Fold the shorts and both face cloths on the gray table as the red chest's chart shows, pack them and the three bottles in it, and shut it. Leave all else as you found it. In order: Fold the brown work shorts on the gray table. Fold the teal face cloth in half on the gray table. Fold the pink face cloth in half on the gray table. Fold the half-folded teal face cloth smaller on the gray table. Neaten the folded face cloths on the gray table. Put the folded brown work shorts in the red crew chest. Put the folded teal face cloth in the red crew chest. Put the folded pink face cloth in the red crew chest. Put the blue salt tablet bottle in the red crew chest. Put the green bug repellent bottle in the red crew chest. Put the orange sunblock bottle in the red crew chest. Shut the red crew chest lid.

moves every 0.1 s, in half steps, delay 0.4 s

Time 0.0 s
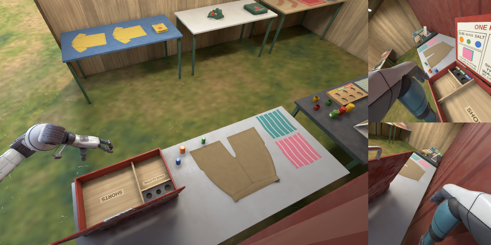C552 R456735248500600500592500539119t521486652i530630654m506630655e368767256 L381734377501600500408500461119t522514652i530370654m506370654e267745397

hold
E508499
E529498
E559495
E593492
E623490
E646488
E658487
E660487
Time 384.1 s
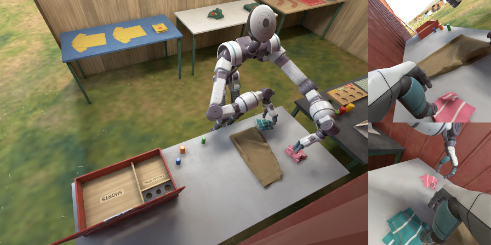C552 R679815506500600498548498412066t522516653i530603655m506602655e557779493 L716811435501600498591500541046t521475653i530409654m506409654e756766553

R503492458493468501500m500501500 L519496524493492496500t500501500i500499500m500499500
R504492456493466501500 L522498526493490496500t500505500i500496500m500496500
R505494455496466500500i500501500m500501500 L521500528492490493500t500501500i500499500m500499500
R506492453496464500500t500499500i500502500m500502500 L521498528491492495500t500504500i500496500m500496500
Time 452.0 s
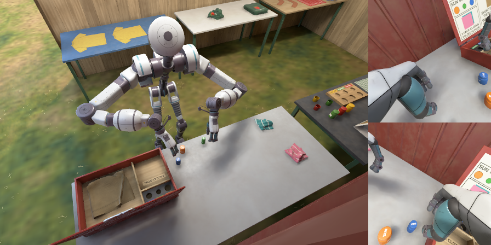C552 R483790420512599504553497415043t521526653i530589654m506589655e346737453 L548790447488599494474502596042t521473653i530411655m506411654e618779559

B501544500
B501544500
B501544499
B501543500
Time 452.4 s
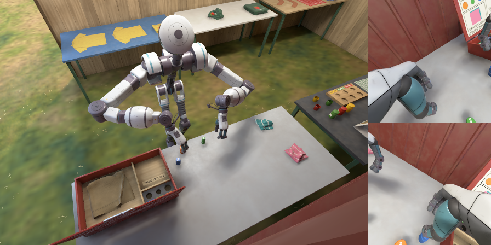C552 R502790427512599504553497415043t521526653i530589654m506589655e367737461 L567790455488599494474502596042t521473653i530411655m506411654e639779567

B501543500
B501543500
B501542500
B501542500
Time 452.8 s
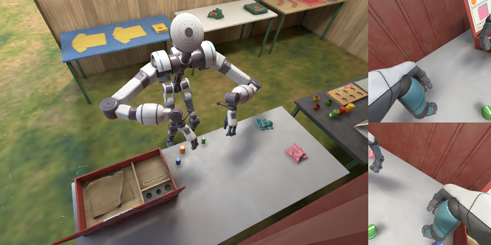C552 R519790434512599504553497415043t521526653i530589654m506589655e384737468 L584790461488599494474502596042t521473653i530411655m506411654e655779573

B501541500
B501541500
B501540500
B501540500
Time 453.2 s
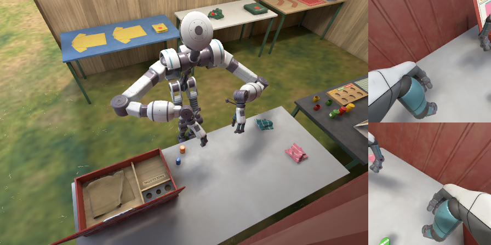C552 R533790439512599504553497415043t521526653i530589654m506589655e396737472 L598790467488599494474502596042t521473653i530411655m506411654e668779578

B501540500
B501539500
B501538500
B501537500
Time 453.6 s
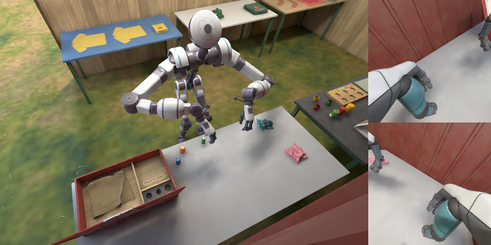C552 R551790446512599504553497415043t521526653i530589654m506589655e415737480 L616790474488599494474502596042t521473653i530411655m506411654e687779586

B500537500
B500536500
B501536500
B501535500
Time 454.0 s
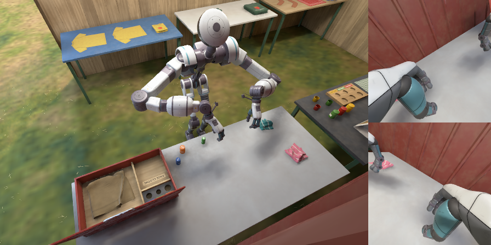C552 R564790451512599504553497415043t521526653i530589654m506589655e426737484 L629790479488599494474502596042t521473653i530411655m506411654e698779590

B501534500
B501532500
B501532500
B500531500
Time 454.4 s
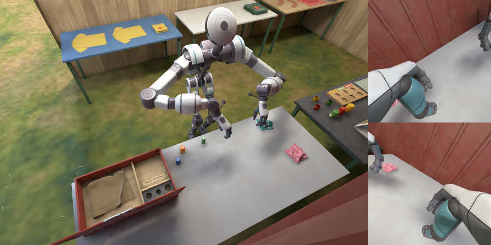C552 R577790457512599504553497415043t521526653i530589654m506589655e440737490 L643790484488599494474502596042t521473653i530411655m506411654e712779596

B500530500
B501529500
B501529500
B501528500
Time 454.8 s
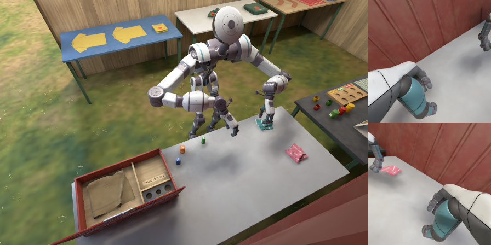C552 R591790462512599504553497415043t521526653i530589654m506589655e456737496 L657790489488599494474502596042t521473653i530411655m506411654e727779602

B500526500
B500525500
B501524500
B501523500
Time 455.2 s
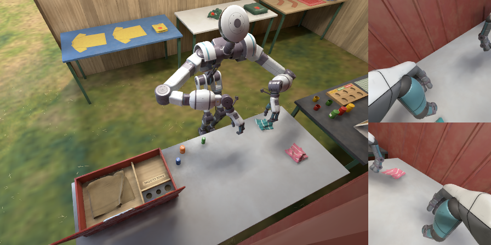C552 R603790466512599504553497415043t521526653i530589654m506589655e467737500 L668790494488599494474502596042t521473653i530411655m506411654e738779606

B501522500
B500521500
B500520500
B500519500
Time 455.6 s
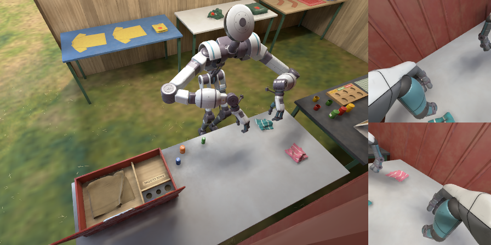C552 R612790470512599504553497415043t521526653i530589654m506589655e476737503 L677790498488599494474503596042t521473653i530411655m506411654e748779609

B501518500
B501516500
B500515500
B500514500
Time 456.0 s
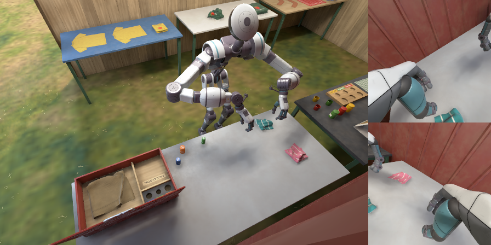C552 R620790473512599504553497415043t521526653i530589654m506589655e484737507 L685790501488599494474502596042t521473653i530411655m506411654e755779613

B500513500
B500512500
B500510500
B500509500
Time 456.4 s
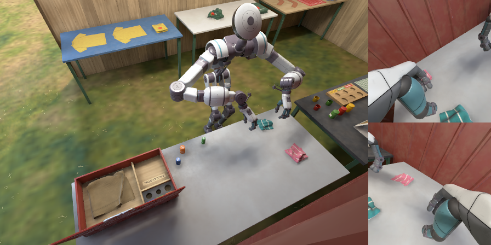C552 R626790476512599505553497415043t521526653i530589654m506589655e490737509 L691790503488599494474502596042t521473653i530411655m506411654e761779615

B501508500
B501507500
B500505500
B500504500
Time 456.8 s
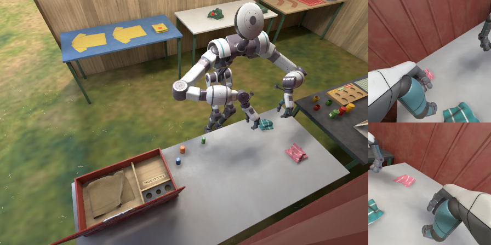C552 R631790478512599504553497415043t521526653i530589654m506589655e494737510 L696790505488599494474502596042t521473653i530411655m506411654e765779616

B500503500
hold
hold
hold
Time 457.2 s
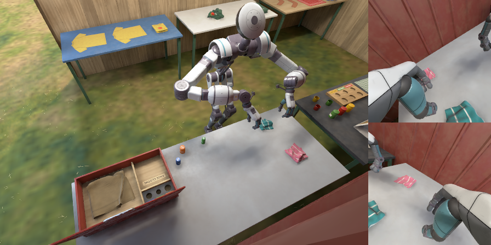C552 R633790478512599504553497415043t521526653i530589654m506589655e496737511 L698790506488599494474502596042t521473653i530411655m506411654e767779617

R505504503500492500500 L496500507498510499500
R513508505499484502500 L494502515497520496500
R519510508499478502500 L493504521497526496500
R520510509497476501500i500501500 L494504524496528498500
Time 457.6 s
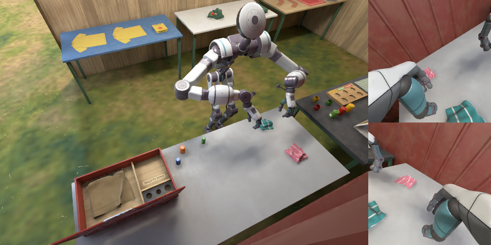C552 R633790479512599504553497415043t521526653i530589654m506589655e496737511 L699790506488599494474502596042t521473653i530411655m506411654e768779617

R521510511497474501500t500501500i500500501 L491502525496530498500
R521510511497474501500 L488504526497530496500
R523512512498474504500i500499500 L486506526496532495500
R525514513498472504500 L487508527495534497500
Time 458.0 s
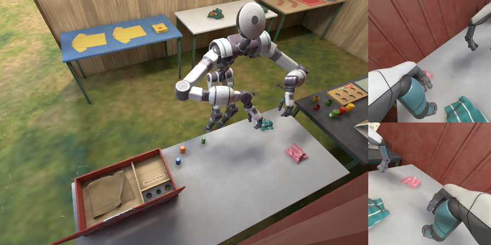C552 R636792480511599505563497422043t521526653i530589654m506589655e497738511 L697791509490599494487504599042t521473653i530411655m506411654e769778621

R528512515499470502500 L485508528496536498500
R528512515497470501500e518498487 L482508529497536496500
R528514515497470501500e524498486 L478508529496536495500
R529514518497470501500t500499500m500499500e526500485 L476510528496536495500
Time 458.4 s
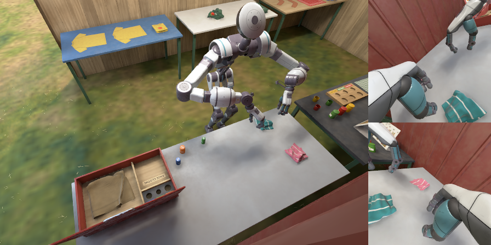C552 R640794482508600505576497435042t521527653i530589655m506589655e500739509 L695792514492599493510507599042t521473653i530411655m506411654e772776627

R529516518499470502500t500501500 L475512525496536498500i500501500
R531516519498470504500 L472516523496538498500
R531516519498470504500t500501500 L469518520497538496500
R531516519499470502500 L468520517496538495500
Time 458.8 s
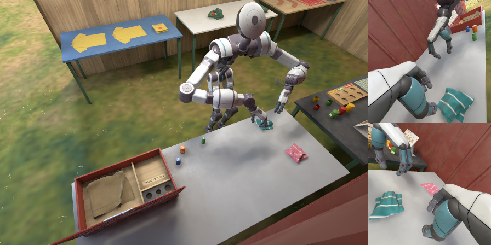C552 R647797486506600504589497455042t521527653i530588655m506589655e505739505 L691793521494599492538510592042t521473653i530411655m506411654e774773634

R531518519499470502500 L466520513496536495500
R531520519497470501500 L466522509496536495500
R532520522497470501500 L464524503497536496500
R530522521499472502500t500499500 L465528502497536496500t500499500m500501500
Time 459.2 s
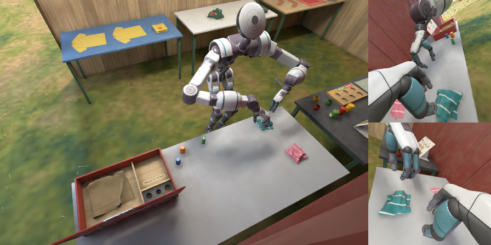C552 R653800490503600504597498475040t522528653i530588655m506588655e512740502 L684797525495599491561510578042t521473653i530412655m506411654e774773635

R530524521498472504500t500500501e539504482 L467530498497534496500t500497500i500502500e489512469
R528526520498472504500 L471530495497534496500t500499500i500501500
R527526517497474501500t500501500 L473530495496532498500i499500500
R524530518499476502500 L474534493496530498500i500499500
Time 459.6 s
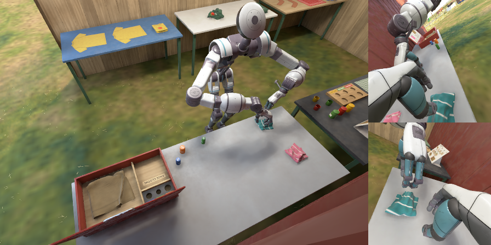C552 R659804494501600502600499496041t522528653i530589655m506588655e519743499 L677802526495599489579510560041t521473653i530412655m506411654e772776630

R521530516499478502500 L477536492496528495500
R519530515499480502500 L478534490496528495500
R517532511 L483536493497522496500
R515534510500496500500i500499500 L485538494499516497500
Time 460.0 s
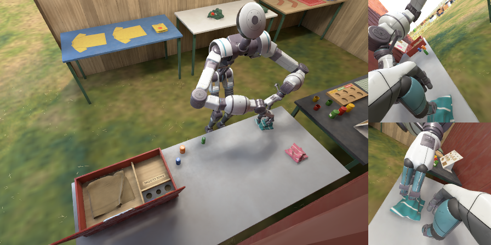C552 R665810497499600500599501515040t522528653i530589655m506588655e527745496 L672809525495599488591509540039t521472653i529412655m506412654e770779624

R511536508 L488536493
R510536507e512512499 L488536493500504500500
R508534507 L491536495
R506532506 L496534495
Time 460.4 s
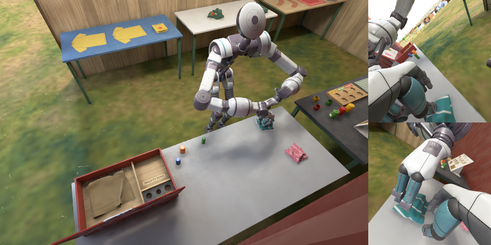C552 R668816500498600500597502524040t522528653i530588655m506588655e532747495 L668815524496599487596507526040t521472653i530412655m506412654e767782620

R504532505 L495532497
R502532501 L495532497
R502530501 L496532498
R502528501 L498530499
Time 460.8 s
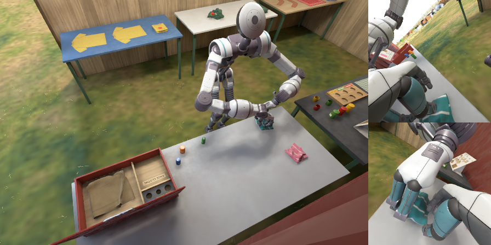C552 R670823501498600500597502524039t522528653i530588655m506588655e534750495 L666822522496599487597507523040t521472653i530412655m506412654e764785618

R502526501 L498526499
R500524500 L500524500
R499522502 L500522500
R499518502 L500520500
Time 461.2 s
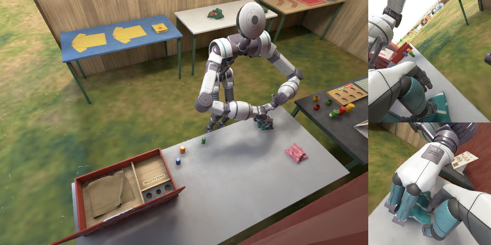C552 R671830502498600500597502524039t522528653i530588655m506588655e536755495 L665830522496599487597507523040t521472653i530412655m506412654e763789619

R500512500 L500512500
R500506500
hold
hold
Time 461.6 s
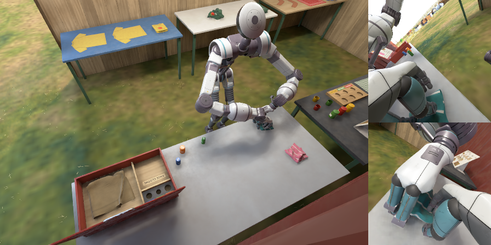C552 R671834502498600500597502524039t522528653i530588655m506588655e536757496 L665834522496599487597507523040t521472653i530412655m506412654e762790620

Ri500501500
R500502500 L500502500
R500504500 L500504500
L500506500
R500504500 L499504497
Ri501501500 L499504497
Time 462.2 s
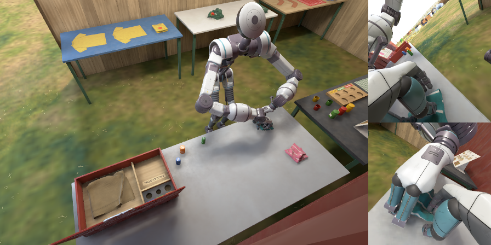C552 R671835502498600500597502524039t522528653i530587654m506588655e536758496 L665835522496599487597507523040t521472653i530412655m506412654e762791620

R500504500 L500506500
hold
R500504500t500501500i500500501m500498500 L500504500t500499500i500502500m500502500
Rt500502500i500500501m500499500 Lm500501500
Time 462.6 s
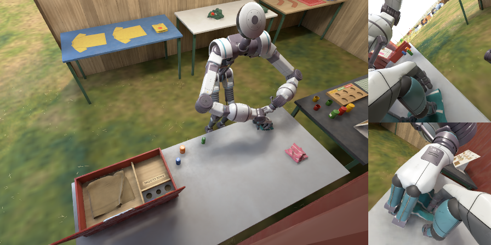C552 R671836502498600500597502524039t522528653i530587654m506588655e536758496 L665836522496599487597507523040t521472653i530412655m506412654e761791620

Rt500507499i499497500m500497499 Lt501493499i500505499m500502499
R500506500t500501500i500499500m500499500 Lt501498500i500501500m500501500
Rt500505499i500496499m500497499 Lt501496500i500503500m500502500
Rt500499500i500499500m500499500 Lt500502501i500499501m500500501
Rt500501500 Lt500500501i500501500
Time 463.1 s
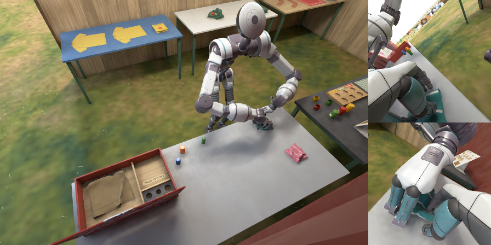C552 R671836502498600500597502524038t522529653i530587655m506587655e536758496 L665836522496599487597507523038t521471653i530413655m506413654e761791620

R499502497t500505499i500496499m500498499 Lt501492499i500506499m500503499
Rt500499501i500500501m500499501 Lt501500500i500502500m500502500
R499504497i500501500m500501500 Lt501500500m500501500
Rt500505499i500497500m500498500 L500504500t501496500i500502500m500502500
Rt500501500i500500501m500499500 Lt501490498i500507498m500504499
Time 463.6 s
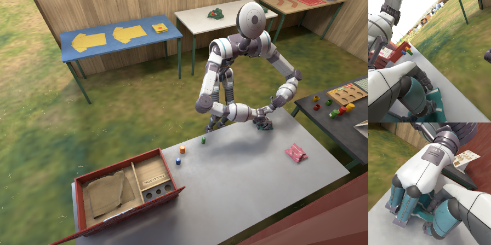C552 R671836502498600500597501524031t522533653i530584654m506585654e536758496 L665836522496599487597507523033t521468653i530416655m506414655e761791620

Rt500504499i500499500m500499500 Lt501488498i500508498m500505499
Rt500508499i500495499m500497500 Lt501492498i500505499
Rt500498500i500501500m500499500 L501504498t500499500i500501500
R500504500t500496501 Lt500503501i500499501
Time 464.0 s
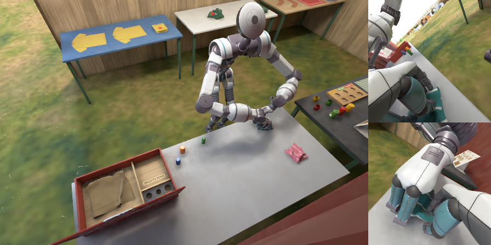C552 R671836502498600500597502524029t522534653i530582654m506584654e536758496 L665836521496599487597507523027t521465653i530419655m506416654e761791620

Ri500504501 Lt499505502i500498501
L500504500i500498501m500500501
Ri500504501
R500506500 Lt500504501
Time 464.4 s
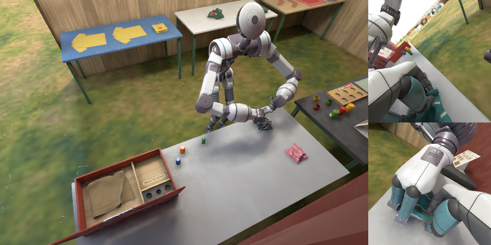C552 R671836502498600500597502524020t522540652i530579654m506581654e536758496 L665836521496599487597507523011t522455651i530426653m506421653e761791620

Rt500502500i500502501m500499500
Rt500503499i500501500m500500501 Lt500505501i500499500
R501504498t500508499i500498500m500498500 Lm500501500
Rt500502500i500499501m500498500
Rt500502499i500499500 Lt500505502
Rt501509497i500494498m500495498 Lt500506502
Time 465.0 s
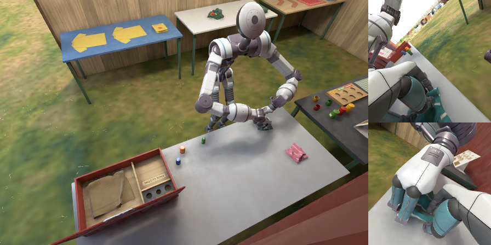C552 R671836502498600500597502524026t522535653i530580654m506582654e536758496 L665836521496599487597507523014t522457652i530423654m506421654e761791620

Rt502518495i500489497m500493498 Lt500504502m500502500
Rt502523492i500485495m500491497 Lt500501501i500501500m500501500
Rt502520493 Lt501494499i500505499m500503499
R500504500t502517494 Lt501487496i500510497m500505498
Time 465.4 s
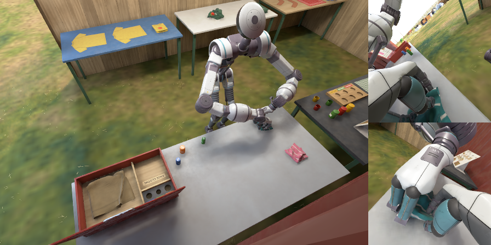C552 R671836502498600500597502524017t522541652i530577654m506579654e536758496 L665836521496599486597507523016t521458652i530423654m506422654e761791620

Rt501509498i500492498 L500504500t501490497i500507498
R498506499t501506499i500494499m500498500 Lt501496499i500503500m500502500
Rt500503499i500495499 L498502499t501502501i500499501
R498504499t500501500i499497499m500499501 L501504498t500503501i500499501
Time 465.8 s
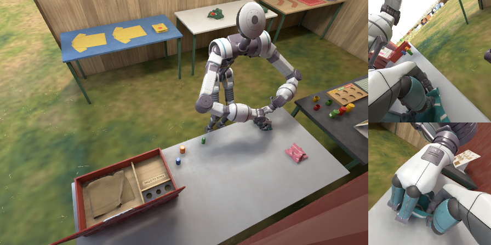C552 R671836502498600500597502524000t522552649i530572652m506573652e536758496 L665836522496599487597507523007t521453651i530427653m506425654e761791620

R501504498t500498501i499498500m500500501 Lt500503501
Rt499497501i500500501 Lt500504501i500499500
Rt499497501i500501501m500501501 L500506500i500499500
Rt499497501 Lt500505502m500500501
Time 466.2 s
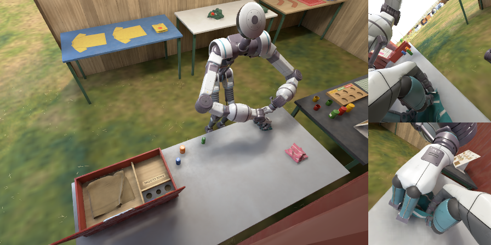C552 R671836502498600500597502524001t523551650i530572653m506572652e536758496 L665836521496599486597507523004t522451651i530428653m506426653e761791620

L500504500i500499501
Rt500498501i500502501 Li500499501
hold
hold
L503506499
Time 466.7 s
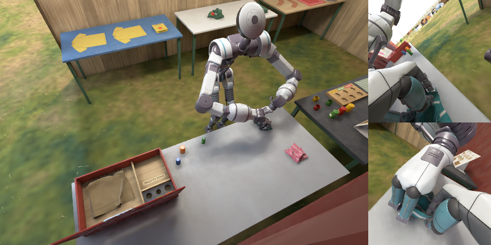C552 R671836502498600500597502524006t522546652i530571654m505573654e536758496 L665836521496599486597507523006t521453651i530427654m506426654e761792620

Rt500501500i500501500 Lt501502501i500501500m500501500
Rt501506499i500498500m500498500 Lt501497500i500505499m500503499
Rt501512496i500495498m501496499 Lt501492497i500508497m500505498
Rt501515495i500492497m501495498 Lt502488496i499510497m500506498
Rm500495498 L500504500t502489496i499508497
R498506499m500496499
hold
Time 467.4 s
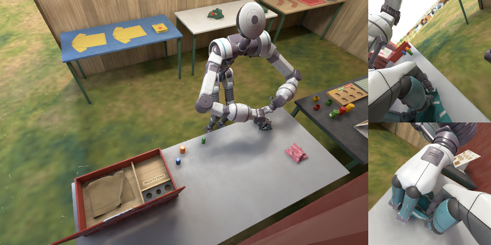C552 R671836502498600500597502524007t522545653i530571654m505573654e536758496 L665836521496599486597507523005t521452652i530427655m506427654e761792620

hold
hold
R500494500 L500492500
R500484500 L501480498
R501472498 L501470498
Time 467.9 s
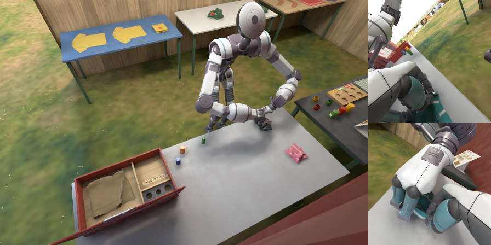C552 R671836502498600500597502524000t522550651i530570653m506570653e536758496 L665836521496599486597507523000t521450651i529430653m505430653e761791620

R501466498t501510497 L501466498
R501460498 L501460498
R501456498i500492498 L503458499
R505454496m500498499 L503456499
R505454496e502474492 L502454496
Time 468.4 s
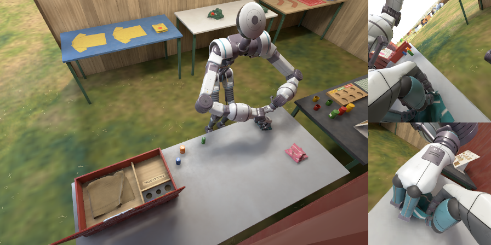C552 R671833502498600500597502524000t522551651i530570653m506568653e536757496 L665833521496599487597507523000t521450651i529431653m505430653e762790620

R505452496500498500500t501510496i499491497m500497499 L503450495500498500500
R504448493 L504448493
R504448493500496500500 L503446490500496500500
R507446490500494500500 L503448490502494501500t502489497
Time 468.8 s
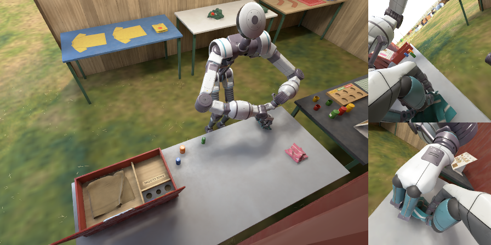C552 R671824501498600500597502524000t522551651i530570654m506568653e535752495 L665823521496599486597507523000t521450651i529431653m505430653e763787617

R508448489500494500500 L502448488502494501500
R508450486500494500500e509472491 L503448486500494500500m501503499
R506448485500494500500 L501450485500494500500t502489496i500509497
R504450484500494500500 L502450483500494500500m500504498
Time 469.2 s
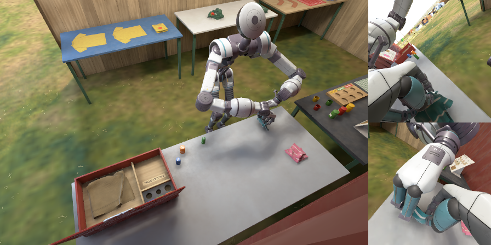C552 R672813500498600499597502526000t522551651i530570654m506567653e536748493 L666813519496599486597507525000t521450651i529431653m505430653e765783614

R505452482502494501500 L501452482500494500500m500504498
R506456481502494501500 L500454479500494500500e503476474
R506458481500494500500 L498460478500494500500
R504462480500494500500 L499460477500494500500
